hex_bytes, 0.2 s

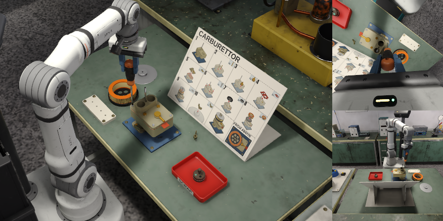R -123 1011 1129, 0 100 -1, -97 0 24, 31. Base. Camera 1292, 0 73 68, 100 0 0

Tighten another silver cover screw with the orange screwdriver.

7FD7F97E280680243CFFF800800800
